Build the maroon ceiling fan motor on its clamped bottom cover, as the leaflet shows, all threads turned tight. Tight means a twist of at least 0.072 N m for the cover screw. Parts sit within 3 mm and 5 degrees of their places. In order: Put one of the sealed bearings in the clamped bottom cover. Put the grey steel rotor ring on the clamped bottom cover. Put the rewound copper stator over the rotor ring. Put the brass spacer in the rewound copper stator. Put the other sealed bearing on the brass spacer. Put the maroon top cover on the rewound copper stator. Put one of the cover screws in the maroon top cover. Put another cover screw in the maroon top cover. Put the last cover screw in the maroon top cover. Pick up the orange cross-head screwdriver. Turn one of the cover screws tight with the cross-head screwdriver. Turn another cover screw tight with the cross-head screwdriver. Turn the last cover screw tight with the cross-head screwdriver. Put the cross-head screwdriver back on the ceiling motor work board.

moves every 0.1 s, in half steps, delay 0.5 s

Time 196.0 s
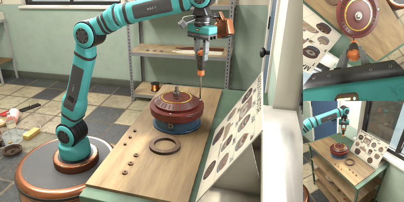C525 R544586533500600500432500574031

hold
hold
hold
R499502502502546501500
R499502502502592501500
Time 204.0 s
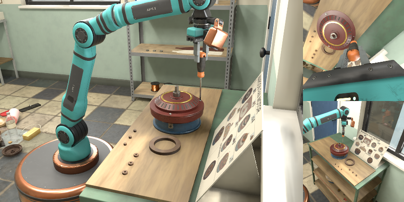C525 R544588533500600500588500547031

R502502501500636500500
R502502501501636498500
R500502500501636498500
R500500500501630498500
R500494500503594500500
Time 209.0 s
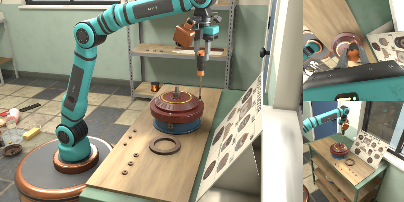C525 R545586534500600500580501441031

R460466516500372500500
R457470516500372500500
R454474516501372498500
R454478516501370498500
R452484516501370498500
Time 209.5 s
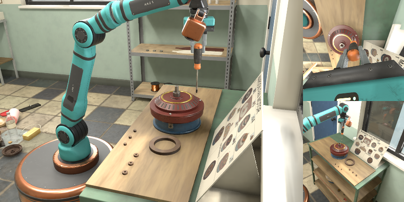C525 R540579535499600500600501502031

R452488516500370500500
R450492518500372500500
R450490518500372500500
R449494516500372500500
R449496516500370500500
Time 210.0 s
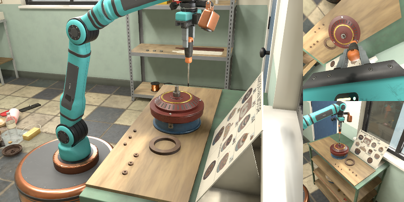C525 R531573538500600500554500584031

R450502515500370500500
R452506516500370500500
R454514516500372500500
R457520516500372500500
R458524514500372500500
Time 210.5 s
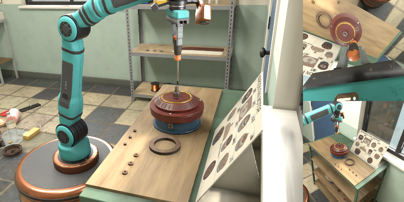C525 R521572541500600500460500591031

R461528514500374500500
R465526512500384500500
R472524510502400501500
R481520507500428500500
R486516504500456500500
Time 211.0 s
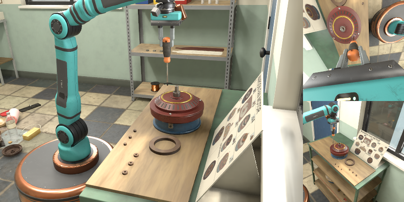C525 R511575544500600500401500517031

R492510503499480502500
hold
hold
hold
hold
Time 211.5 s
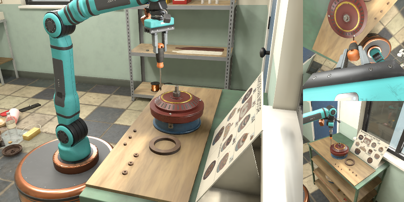C525 R505581546501600500417501444031

R496506502500498500500
R497514500
R497518500
R499516502
R499514502
R497510503
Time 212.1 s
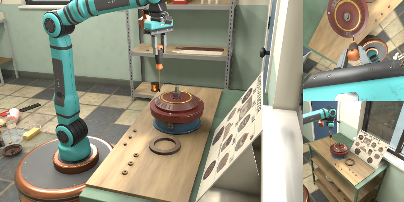C525 R504583546500600500420500439031

R497506503
hold
R499504502
hold
hold
